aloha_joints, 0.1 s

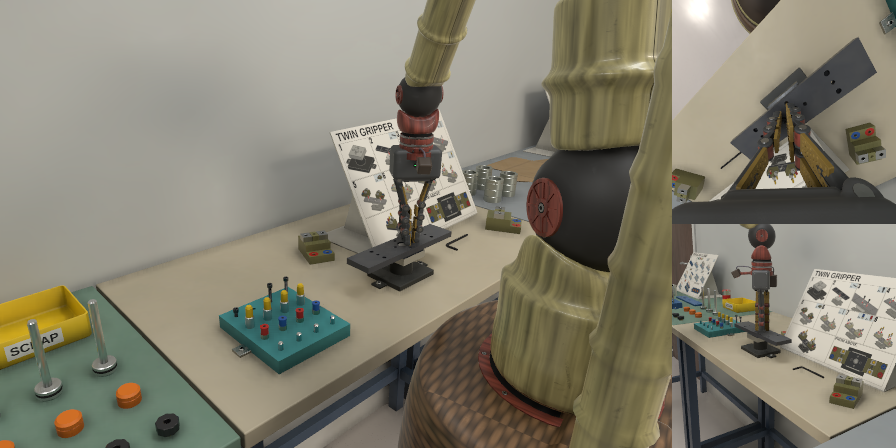R joints 42 12 36 96 -1 36 6, 414 -351 93, 0 -1 -100, 74 67 -1, 7. Torso joints 262. Camera -35 507 504, 55 -74 -38, -80 -60 1
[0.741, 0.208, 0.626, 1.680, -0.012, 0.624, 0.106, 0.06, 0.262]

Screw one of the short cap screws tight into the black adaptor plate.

[0.740, 0.206, 0.627, 1.679, -0.004, 0.619, 0.625, 0.00, 0.262]
